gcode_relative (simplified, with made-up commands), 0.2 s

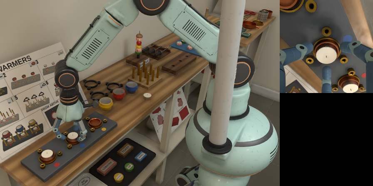R 368 383 46, 0 0 -100, -48 88 0, 53, tips 0 -34 146, 30 17 146, -30 18 146. Base. Camera -229 873 737, 45 -70 -55, -81 -58 6

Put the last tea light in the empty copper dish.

G91 G1 X-0.9 Y-11.2 Z20.0 A0.0 B0.0 C0.0 S53.1
